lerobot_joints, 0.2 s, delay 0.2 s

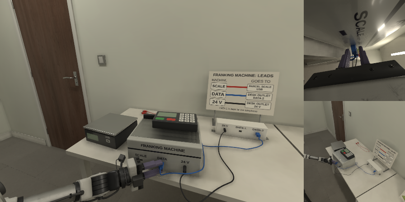R joints -74 61 123 109 0 26 -138, 670 -160 42, 35 -94 1, 0 1 100, 27. Torso joints 624. Base. Camera 212 -151 455, 96 3 -30, 2 -100 -2
{"j1.pos": -74.5, "j2.pos": 61.5, "j3.pos": 122.6, "j4.pos": 109.3, "j5.pos": 0.1, "j6.pos": 26.4, "j7.pos": -138.3, "grip.pos": 24, "t1.pos": 623.8, "forward.pos": 0.0, "left.pos": 0.0, "turn_left.pos": 0.0}

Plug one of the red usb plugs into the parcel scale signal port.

{"j1.pos": -78.4, "j2.pos": 64.3, "j3.pos": 124.2, "j4.pos": 111.2, "j5.pos": -0.5, "j6.pos": 29.0, "j7.pos": -138.3, "grip.pos": 34, "t1.pos": 623.9, "forward.pos": 0.2, "left.pos": -0.1, "turn_left.pos": 0.0}
